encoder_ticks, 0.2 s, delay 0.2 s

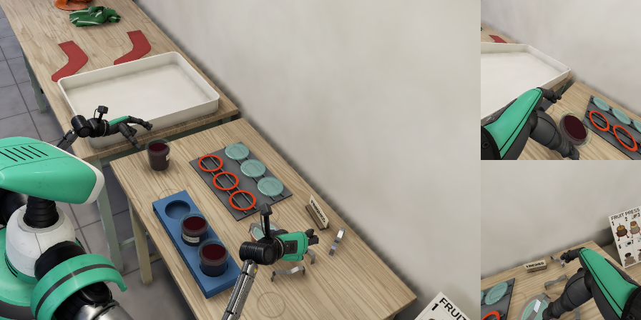R joints 63 76 -37 111 59 -52 93, 630 -314 193, 49 58 -65, 77 -64 0, 96, tips 15 -12 123, 24 105 124, 7 107 125, -10 40 66, -21 39 60. L joints 6 39 29 128 50 -64 69, 537 355 133, 56 -61 -56, -74 -67 0, 96, tips 15 12 123, 24 -105 124, 6 -106 125, -10 -40 69, -21 -39 61. Torso joints 157. Base. Camera -8 -814 1186, 48 56 -68, 78 -62 5
2766,2916,1624,3312,2719,1454,3109,96,15,-12,123,24,105,124,7,107,125,-10,40,66,-21,39,60,2112,2497,2376,3499,2613,1320,2831,96,15,12,123,24,-105,124,6,-106,125,-10,-40,69,-21,-39,61,157,0,0,2048

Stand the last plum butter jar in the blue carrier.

2766,2916,1624,3312,2719,1454,3109,96,15,-12,123,24,106,124,7,107,125,-10,40,67,-21,39,60,2104,2488,2372,3501,2606,1328,2828,96,15,12,123,23,-106,124,6,-106,125,-10,-40,66,-21,-39,60,157,0,0,2048
